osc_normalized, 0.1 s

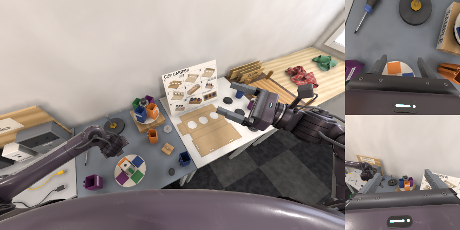R 402 -176 495, 55 83 -7, 83 -55 4, 110. L 391 287 129, 33 28 -90, 65 -76 0, 77. Base. Camera 127 -1 791, 58 -1 -81, -1 -100 0

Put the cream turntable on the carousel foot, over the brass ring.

[0.000, 0.000, 0.000, 0.000, 0.000, 0.000, -1.00, -0.031, -0.013, 0.003, 0.004, 0.004, 0.024, -0.40, 0.000, 0.000, 0.000]
